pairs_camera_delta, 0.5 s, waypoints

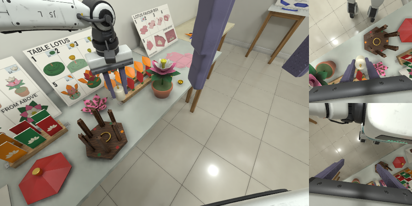R 119 -41 163, 0 66 75, -98 13 -12, 128. L -136 -42 510, -1 65 76, -87 36 -32, 37. Base. Camera 543, 0 -66 -75

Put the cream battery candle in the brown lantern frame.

R: position x=+0 y=+0 z=-1 rotation rx=+0.0 ry=+0.1 rz=+0.0 | L: position x=-71 y=+81 z=-70 rotation rx=-0.4 ry=-26.4 rz=-31.0 grip=-37 | base forward=+0 left=+0 turn_left=+0.0
